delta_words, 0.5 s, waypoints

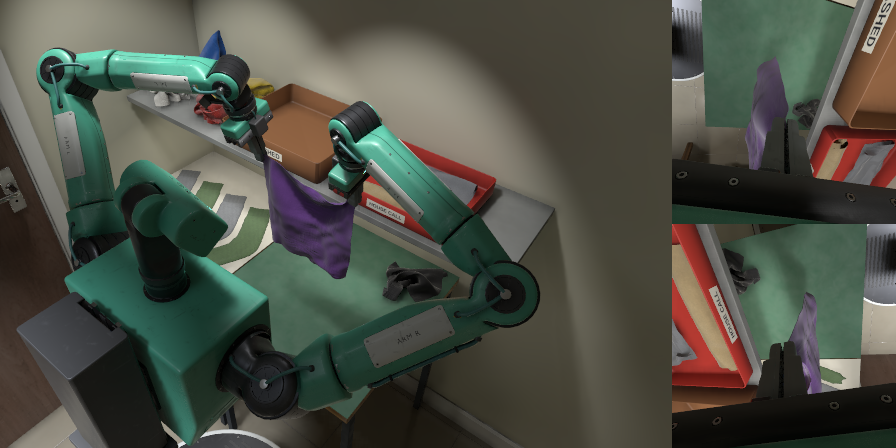R 60 653 832, 6 96 26, -60 24 -76, 2. L -154 656 992, 23 96 13, 56 -24 79, 2. Base. Camera 1960, 2 66 75, 100 -3 0

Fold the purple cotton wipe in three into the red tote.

R up 48 away 1 close 2 L up 47 close 2 B500500500
